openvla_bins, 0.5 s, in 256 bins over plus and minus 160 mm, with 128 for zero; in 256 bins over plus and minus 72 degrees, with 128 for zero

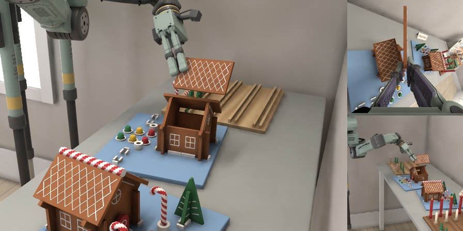R 15 -114 945, 18 89 -42, -45 -30 -84, 7. Base. Camera 474, 3 -91 -40

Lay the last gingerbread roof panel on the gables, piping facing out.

88 177 105 114 100 134 14 128 128 128
